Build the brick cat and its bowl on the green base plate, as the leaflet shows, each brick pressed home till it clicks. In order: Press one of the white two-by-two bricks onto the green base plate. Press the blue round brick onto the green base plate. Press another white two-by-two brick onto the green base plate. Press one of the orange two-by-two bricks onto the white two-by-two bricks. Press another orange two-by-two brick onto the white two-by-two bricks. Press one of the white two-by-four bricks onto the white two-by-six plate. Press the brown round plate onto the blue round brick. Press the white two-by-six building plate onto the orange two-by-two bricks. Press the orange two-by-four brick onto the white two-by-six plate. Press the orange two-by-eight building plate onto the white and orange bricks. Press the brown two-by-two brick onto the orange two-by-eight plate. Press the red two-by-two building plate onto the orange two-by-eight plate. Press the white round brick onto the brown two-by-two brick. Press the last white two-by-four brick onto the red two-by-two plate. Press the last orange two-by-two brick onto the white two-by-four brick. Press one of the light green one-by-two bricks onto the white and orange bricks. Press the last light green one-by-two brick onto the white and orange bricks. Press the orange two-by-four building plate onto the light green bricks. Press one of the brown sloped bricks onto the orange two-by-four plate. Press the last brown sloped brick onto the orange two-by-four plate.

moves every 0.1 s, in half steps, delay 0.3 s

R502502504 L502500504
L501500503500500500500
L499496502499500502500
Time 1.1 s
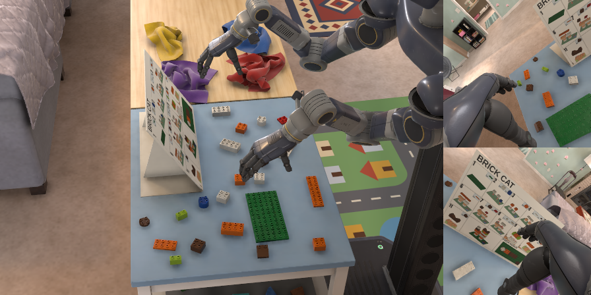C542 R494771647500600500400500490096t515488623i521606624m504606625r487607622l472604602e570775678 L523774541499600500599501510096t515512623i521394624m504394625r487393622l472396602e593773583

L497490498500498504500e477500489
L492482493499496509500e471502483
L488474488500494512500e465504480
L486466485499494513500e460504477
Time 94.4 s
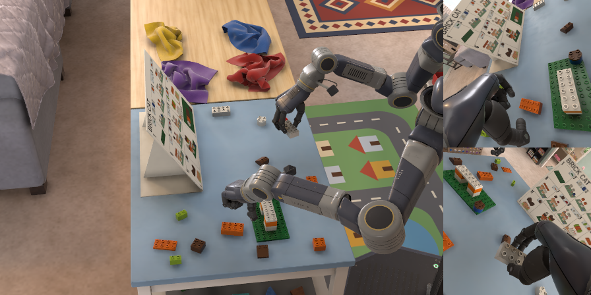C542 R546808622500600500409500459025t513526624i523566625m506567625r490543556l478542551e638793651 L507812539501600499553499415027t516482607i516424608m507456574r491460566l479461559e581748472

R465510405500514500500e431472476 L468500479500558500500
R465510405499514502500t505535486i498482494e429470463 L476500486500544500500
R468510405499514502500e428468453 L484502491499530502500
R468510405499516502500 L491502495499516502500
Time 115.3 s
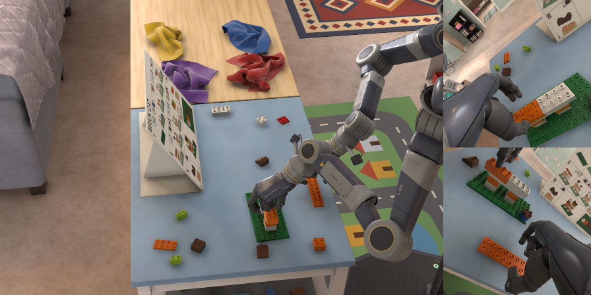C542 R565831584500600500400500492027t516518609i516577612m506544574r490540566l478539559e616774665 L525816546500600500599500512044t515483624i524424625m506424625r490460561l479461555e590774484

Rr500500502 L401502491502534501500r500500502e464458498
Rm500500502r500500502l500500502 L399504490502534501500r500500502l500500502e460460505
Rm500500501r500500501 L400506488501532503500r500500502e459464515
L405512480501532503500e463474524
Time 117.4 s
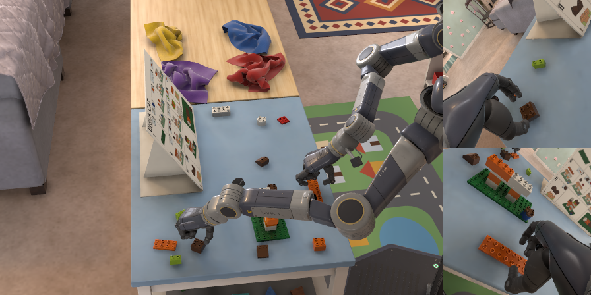C542 R565834584500600500400500492027t516518607i516576607m507543574r490540566l479539560e617775664 L477827529500600500590500455043t515482624i524424625m506425625r490460566l478461559e570760490

R500512504
R500508504
hold
hold
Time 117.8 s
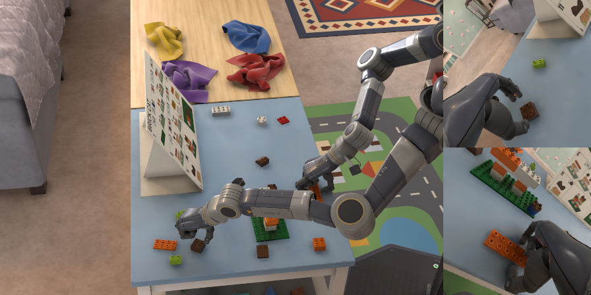C542 R565841584500600500400500492027t516518606i516576607m507543574r490540566l479539560e617776663 L477827529500600500590500455043t515482624i524424625m506425625r490460566l478461559e570760490

Rt500505500i500496501
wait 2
Rt501502500i501496501
Ri501496501
Rt500498500i500496501
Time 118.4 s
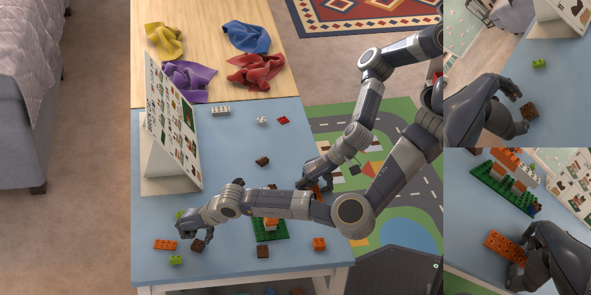C542 R565841584500600500400500492021t516522606i517573607m507543574r490540566l479539560e617777663 L477827529500600500590500455043t515482624i524424625m506425625r490460566l478461559e570760491

Rt500496500i500496500
Ri500496501
Ri501496501
Ri501496501
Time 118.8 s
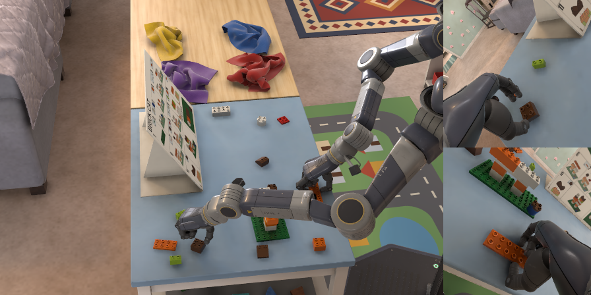C542 R565841584500600500400500492019t517523606i517569607m507543574r490540566l479539560e618777663 L477827529500600500590500455043t515482624i524424625m506425625r490460566l478461559e570760490

Ri501496501
Ri500496501
Rt500501500i500499500
Rt500506499i500496498m500500498r500500498l500500498
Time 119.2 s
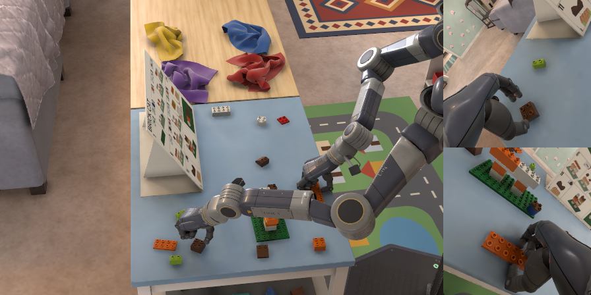C542 R565841584500600500400500492020t517520606i518565607m507543574r490540566l479539560e618777663 L477827529500600500590500455043t515482624i524424625m506425625r490460566l478461559e570760490

Rt501510498i501493496m500500497r500500497
Rt500509498i501492496m500500497l501500497
R498496503m500500497r500500497
R493480500m500500497r500500497l501501498
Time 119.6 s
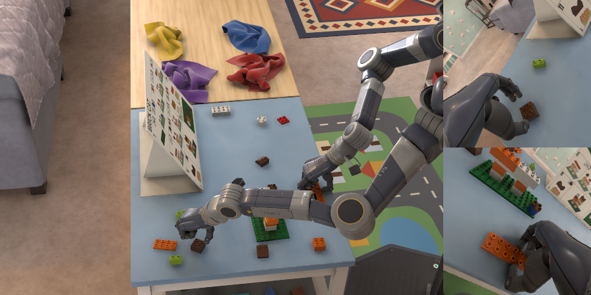C542 R565841584500600500400500492018t516520606i518563607m507543574r490540566l479539559e618777663 L477827529500600500590500455043t515482624i524424625m506425625r490460566l478461559e570760490

R478462490i502489495m500500497l501500498
R460450474500498500500m500500497r500500497l500500498
R443450460500496500500e430468445
R434456454500496500500m500500497r500501497l500500498e426462436
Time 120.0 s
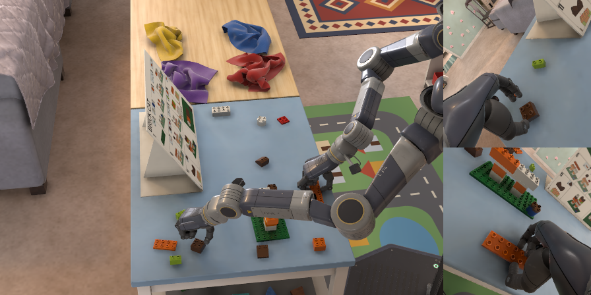C542 R565838584500600500400500492016t517523607i517565608m507544570r490540562l479540556e617776663 L477827529500600500590500455043t515482624i524424625m506425625r490460566l478461559e570760490

R430460452e433464428
R431464451500498500500m500500497r500501498l500501498e439462425
R430466450499496502500e446460422
R429466451499496502500e451458421
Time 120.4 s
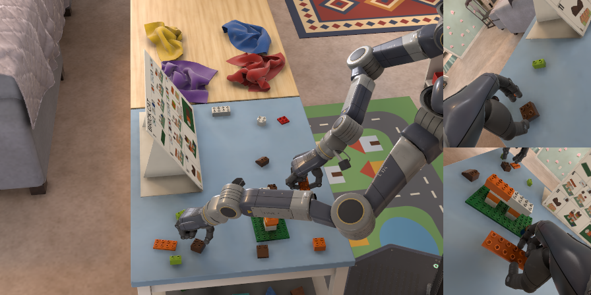C542 R553827575500600500400500490016t517524608i517565608m507544567r490540559l479540554e606770656 L477827529500600500590500455043t515482624i524424625m506425625r490460566l478461559e570760490

R432472453497496501500m500501499r500501499l500501499e460460418
R437482456e469464419
R453500470499498502500
R475518488r499501499
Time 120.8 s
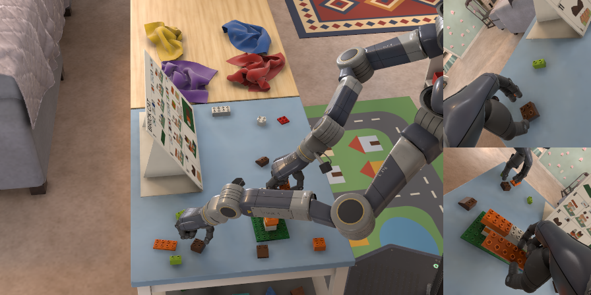C542 R537819564501600501401501488016t517524608i517565608m507544564r490541557l478541552e595763642 L477827529500600500590500455043t515482624i524424625m506425625r490460566l478461559e570760490

R490522501
hold
R501506505
hold
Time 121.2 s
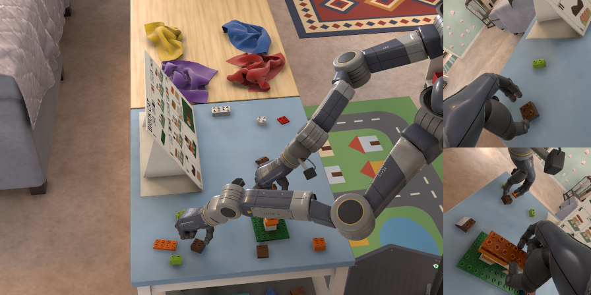C542 R527819556501600500401501486016t517524608i517565608m507545563r490542556l478542551e592759632 L477827529500600500590500455043t515482624i524424625m506425625r490460566l478461559e570760490

hold
R500508507500496500500
R499514509500494500500
R499514506
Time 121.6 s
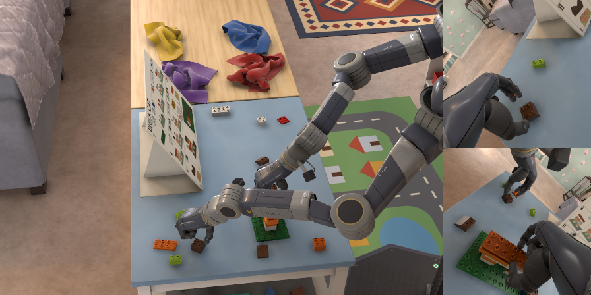C542 R527820556500600500401500486016t517524608i517565608m507545563r490542556l478542551e592759632 L477827529500600500590500455043t515482624i524424625m506425625r490460566l478461559e570760490

R500512504t498506496r500501500
hold
R500506504
hold
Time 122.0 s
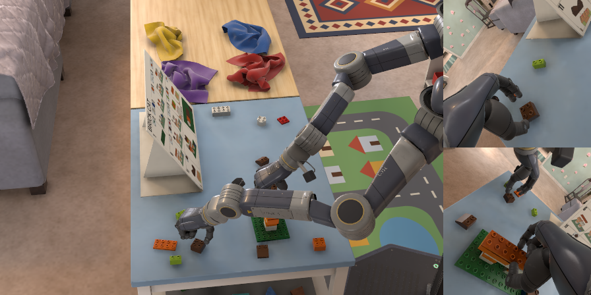C542 R527822556500600500401500484016t517524608i517565608m507545563r490542556l478542551e592760632 L477827529500600500590500455043t515482624i524424625m506425625r490460566l478461559e570760490

hold
R500504504t499503499i501494498
R500502504t500500501i500499500
R500500504t500498500i500501500
R500496504t500496500i500503500
R500486504t499496499i499504499
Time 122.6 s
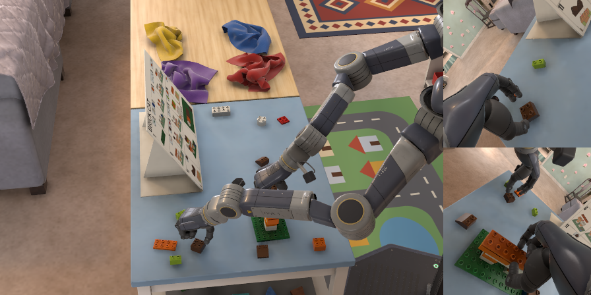C542 R527822556500600500401500484016t517524608i517566608m507545563r490543556l478542551e592760632 L477827529500600500590500455043t515482624i524424625m506425625r490460566l478461559e570760490

R501478503i499506500m500500501r500499501l500500501
R501484503t500500499m500499505r500498503
Rt500502499m500500506r500499503l501498505
Rm500500506r500499506l501499503
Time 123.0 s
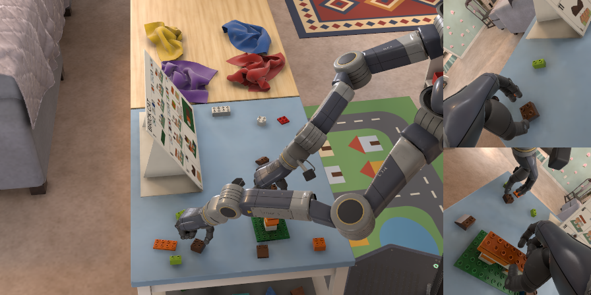C542 R527819557500600500401500484022t517520608i517569608m507545563r490543556l478542551e592760633 L477827529500600500590500455043t515482624i524424625m506425625r490460566l478461559e570760490

Rm500500506r500499505l501497504
Rt501504500i501495500m500499505r500499506l500499505
Rt501512500i502488500
Ri502488500
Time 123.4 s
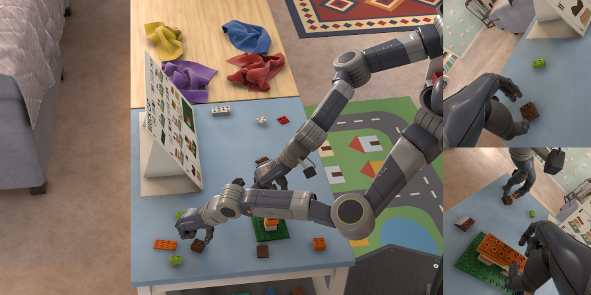C542 R527818556500600500401500484022t516521606i516573608m507544570r490541561l478540555e592759633 L477827529500600500590500455043t515482624i524424625m506425625r490460566l478461559e570760490

Ri501492500
Rt500504500i500495500
Rt500503500
Rt500496500i500497499
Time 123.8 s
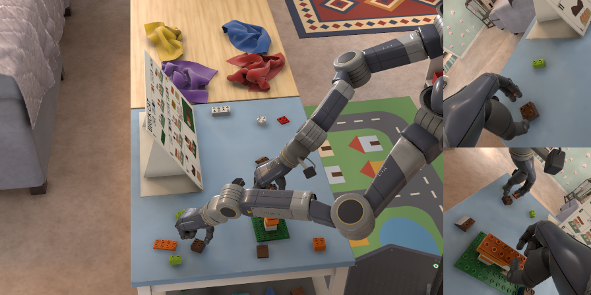C542 R527818556500600500401500484005t517532607i518561608m507543574r490540566l478539560e592759633 L477827529500600500590500455043t515482624i524424625m506425625r490460566l478461559e570760490

Rt500499498i501495497m500500499r500500498l501500498
Rt500501500i500499500m499500501r500499500l501500500
Rt500504499i500497499m499500500r500500499l501500499
Rt500502500i499502501m500501501r500500501l500500501
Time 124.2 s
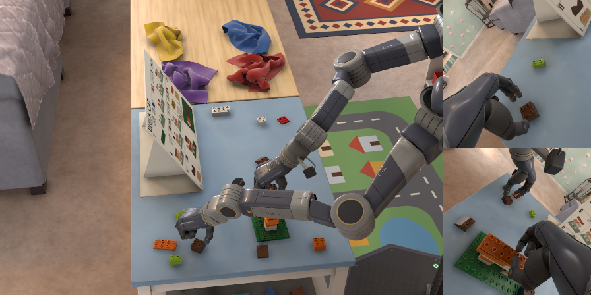C542 R527818556500600500401500484003t517533607i518558608m507543574r490540566l478539560e592759633 L477827529500600500590500455043t515482624i524424625m506425625r490460566l478461559e570760490

Rt500501499i500499499
R501504503t500501501i500502501
R502514504
R504526505500498500500
R503534506
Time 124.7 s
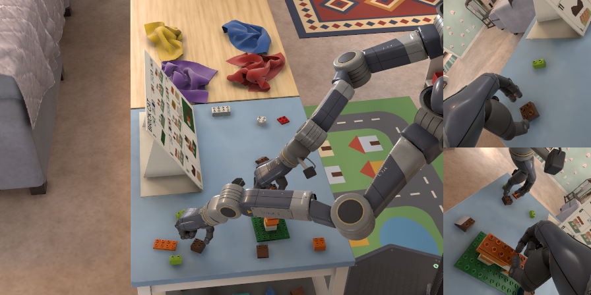C542 R527818556500600500401500484000t517535606i519556607m507544574r490540566l479539560e592759633 L477827529500600500590500455043t515482624i524424625m506425625r490460566l478461559e570760490

R503542506
R503552506
R506558506t500500502i499501502e501506466
R506556506t501502501i500498501m500500498r500500498l500500498
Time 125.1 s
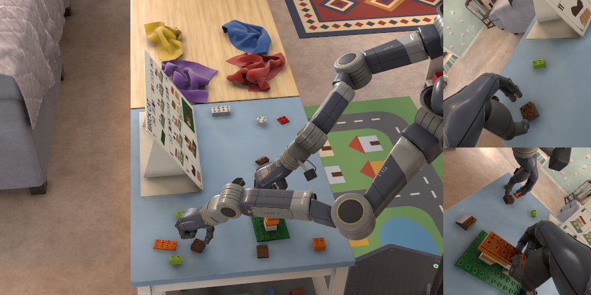C542 R527820556499600499402499483000t517537605i519556606m507544574r490540566l479539560e593760633 L477826529500600500590500455043t515482624i524424625m506425625r490460566l478461559e570760490

R507550508t501504501i500496501m500500497r500500497l501500497
R508538507t502506500i501495500m500500497
R510522506i500496503m500500497r500500497l501501497
R510512506m500500497r500500497
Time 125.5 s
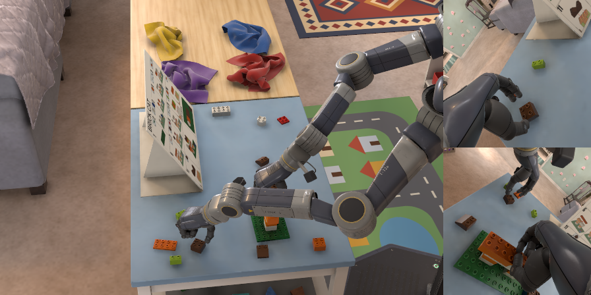C542 R526822556498600499402498483000t517539602i519555603m507544574r490540566l479539559e593760632 L477826530500600500590500455043t515482624i524424625m506425625r490460566l478461559e570760491

R510500506502500497500t500503500i500497502m500500497l500500498
R509488505t499495504i498505505m500499504r500500502l500500502
R504474505i498506504m500498504r500499503
R501466503i499505503l500500502
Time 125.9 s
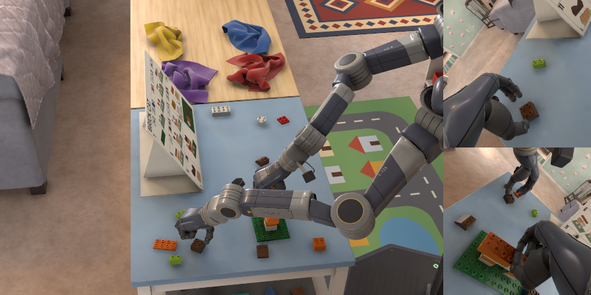C542 R526822556499600499401499483000t518541603i520553603m507544570r490540562l479540556e592760633 L477827529500600500590500455043t515482624i524424625m506425625r490460566l478461559e570760491

R500476504m499501502r500500502l500500502
hold
Rl500500502
Rr500501501
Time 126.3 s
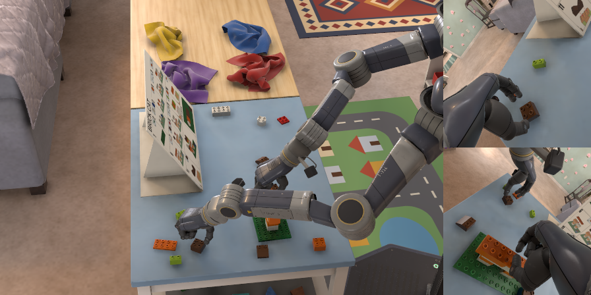C542 R527816556500600500401500483000t517537606i518558608m507542573r490539564l479540557e592758634 L477827529500600500590500455043t515482624i524424625m506425625r490460566l478461559e570760490

R501502503 L502510504
L502528504
L502538504500498500500
L502536504
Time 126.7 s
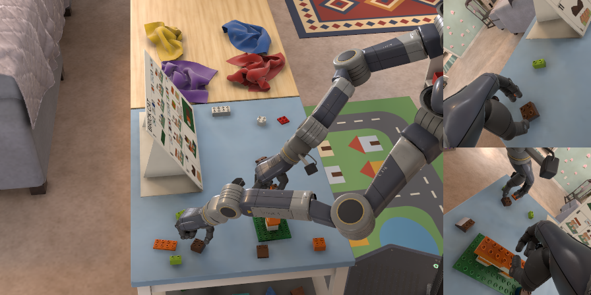C542 R527815557500600500401500483000t517536607i518558608m506544574r490540565l478540559e592758634 L477827529500600500590500455043t515482624i524424625m506425625r490460566l478461559e570760490

L502524504
L502512504
hold
hold
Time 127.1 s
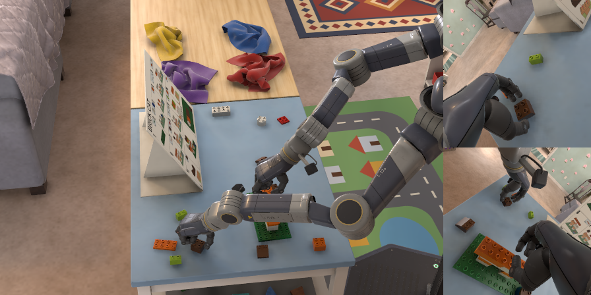C542 R527815557500600500401500483000t517536607i518558608m506544574r490540566l478540559e592758634 L477834529500600500590500456043t515482624i524424625m506425625r490460566l478461559e570763493

L502500504
hold
Rt500492500i499508499 Lt500496500i500505500m500504500
Rt499483500i498516499
Rt498483500i498516499 Lt500496500i500505500m500504500
Rt499490500 Lt500496500i500505500m500504500
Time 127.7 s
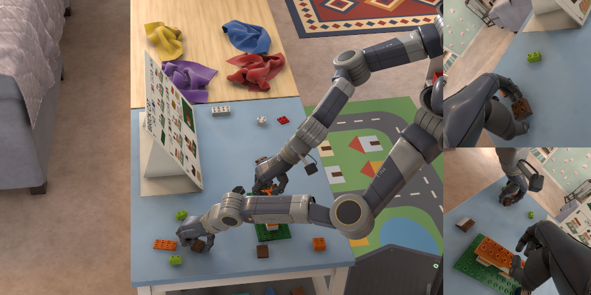C542 R527815557500600500401500483002t517535607i518560608m506544574r490540566l478540559e592758634 L477834529500600500590500456041t515481624i524425625m506425625r490460566l478461559e571764493

Rt500496500 Li500505500m500504500
Lt500497500i500505500m500504500
Lt500501500i500501500m500504500
Lm500502500
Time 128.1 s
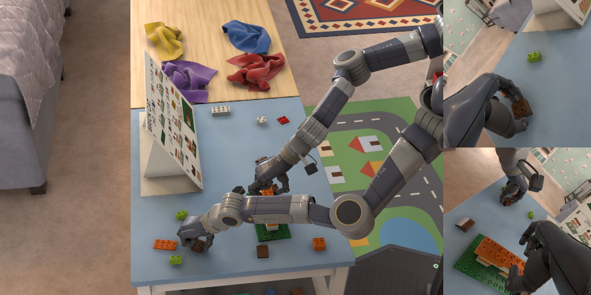C542 R527815557500600500401500483026t516519607i516575607m506544574r490540566l478540559e592758634 L477834529500600500590500456031t515477624i524431626m506430625r490460566l478461559e571764493

Lt501489498i499506499m500503499r500500499l501500499
Lt502477494i498511497m500507497r500500497l501500497
Lt503470490i498515495m499511495
Lt503473491m499512495r500500497
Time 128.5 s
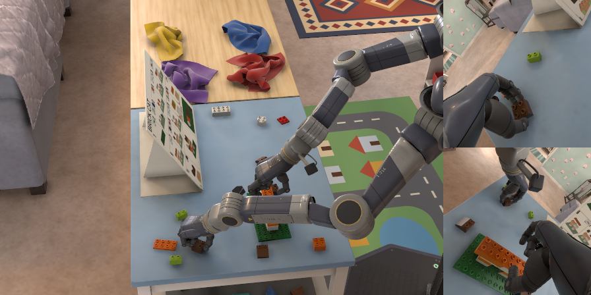C542 R527815557500600500401500483027t516518607i516576607m506544574r490540566l478540559e592758634 L477834529500600500590500456030t515478624i524433626m506433625r490460566l478461559e571764493

R502492508 L504490505500498500500t503473491i498516495m499513495r500500497l501499498
R503476515 L510470506500496500500l501499498
R506472538 L531454511500490500500r500500497l500499498
R514484571 L562448520500482500500e539492444
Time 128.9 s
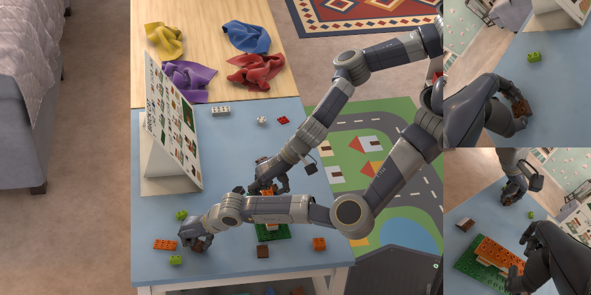C542 R528815557500600500401500483027t516518607i516576607m506544574r490540566l478540559e592758634 L477834530500600500590500456026t515475624i524434625m506433625r490460562l479461556e571764493

R518500596500502500500 L583452528498474499500r500499497l500500498
R518512603e526512566 L593460531499472497500
R519520602e529510561 L595464532499470497500r500499498l500499498
R519522599e536512558 L593466531499470497500
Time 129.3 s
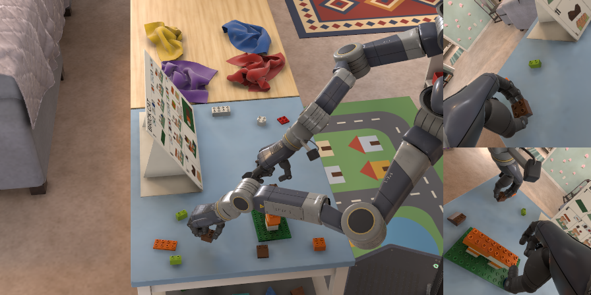C542 R530810570500600500401500484027t516518607i516576607m506544574r490540566l478540559e595760648 L489822533499600500595501469026t515475624i523434625m506434625r490460559l479460554e579762483

R519520599498502499500e539510553 L595468532499470497500
R519520602e541508552 L596470530499470497500r500499499l500499499
R518520601501502498500e543506549 L591474530499470497500
R518522601e545504542 L587484530499472497500
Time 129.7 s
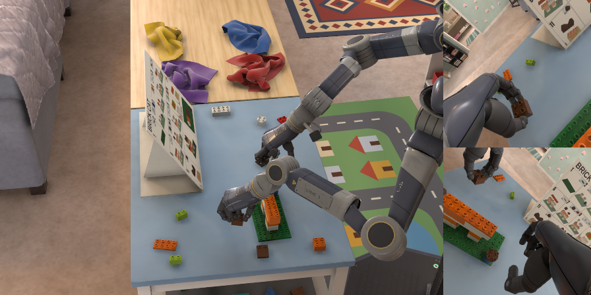C542 R534813589500600500401500484027t516518607i516576607m506544574r490540566l478540559e603763661 L507814538499600500599501489026t515475624i523434625m506434625r490459557l478459552e587767480

R518520601500502500500e546500541 L568500523499478497500r499499499
R519520599e547498539 L538520515498488496500
R519522599e545494533 L515526511
R518522601501502498500e545492531 L503516506499500497500
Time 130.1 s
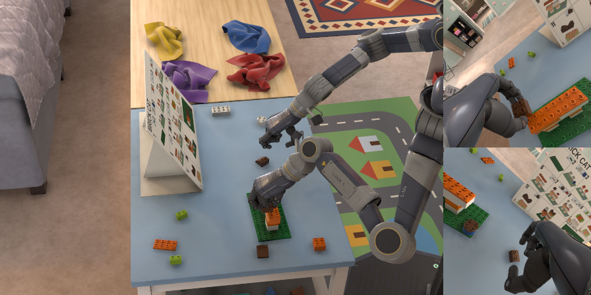C542 R538817612500600500401500486027t516518607i516576607m506544574r490540566l478540559e617765675 L527809544498600501599502511026t515475624i523434625m506434625r490458556l478458551e593773482

R518520601e543490530
R518520601500502500500e542486527
R518520601e539482525
R518522601
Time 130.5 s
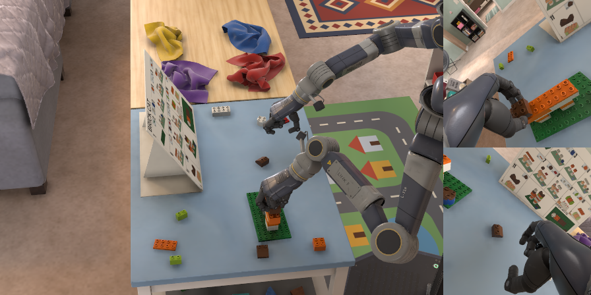C542 R543821633500600500401500487027t516518607i516576607m506544574r490540566l478540559e631765685 L530812545500600500599500515026t515475624i523434625m506434625r489457556l478458551e595776484

R516526595
R515528585500502500500
R511532564
R505532535
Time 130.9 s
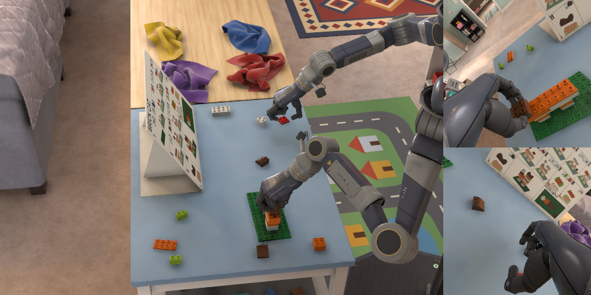C542 R547825657500600500401499488027t516518607i516576607m506544574r490540566l478540559e645761693 L530812545500600500599500514026t515475624i523434625m506434625r489457556l478458551e595776484

R501526514e489500498
hold
R498506503
hold
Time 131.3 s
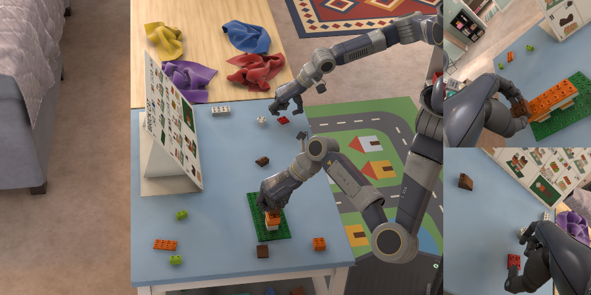C542 R549830666499600500401499489027t516518607i516576607m506544574r490540566l478540559e648761693 L530812545500600500599500514026t515475624i523434625m506434625r489457556l478458551e595776484

hold
L498510499500498500500
L498518496500496500500
L497518498t502473491r500499500
L497512501
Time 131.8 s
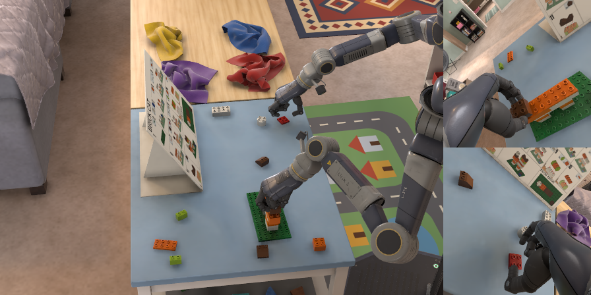C542 R549831666499600500401499489027t516518607i516576607m506544574r490540566l478540559e648761693 L530813544500600500599500515026t515475624i523434625m506434625r489457556l478458551e596777484

L498508503
hold
hold
hold
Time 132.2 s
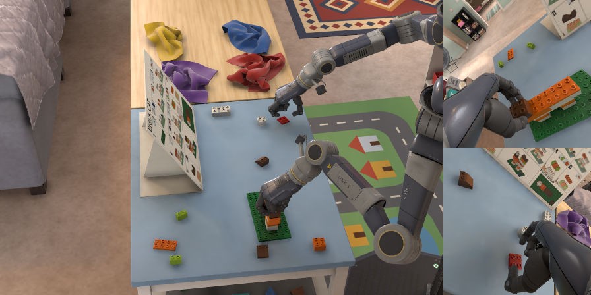C542 R549831666499600500401499489027t516518607i516576607m506544574r490540566l478540559e648761693 L530815544500600500599500516026t514475624i523434625m506434625r490457556l478458551e597777484

L498506503498498499500
L499510502
L499514502
L498518503
L498522503
hold
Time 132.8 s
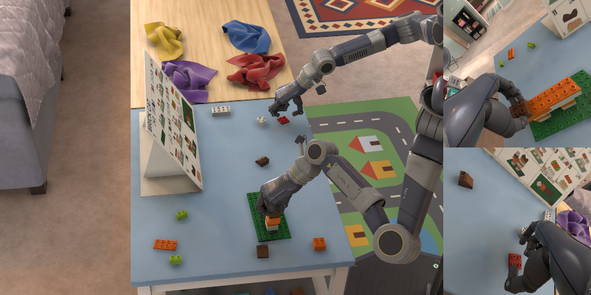C542 R549831666499600500401499489027t516518607i516576607m506544574r490540566l478540559e648761693 L530815544500600500599500517026t514475624i523434625m506434625r490457556l478458551e597777484

hold
hold
R496508507499490497500
R495510513499480497500
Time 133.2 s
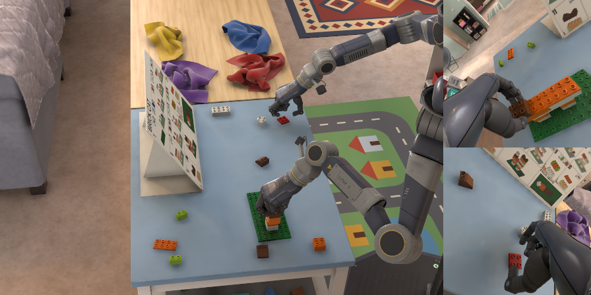C542 R549831666499600500401499489027t516518607i516576607m506544574r490540566l478540559e648761693 L530816544499600500599501517026t514475624i523435625m506434624r490457556l478458551e597778484

R493510517500474500500
R493512517500470500500
R491512520500470500500
R491514520500470500500
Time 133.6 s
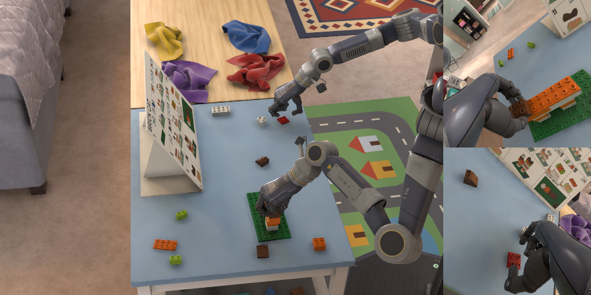C542 R549832667500600500402500479027t516518607i516576607m506544574r490540566l478540559e646759694 L530816544499600500599501517026t514475624i523435625m506434624r490457556l478458551e597778484

R494528515500476500500
R497540510500484500500
R496536507e482506492
R494526506501498498500 Lm500511496
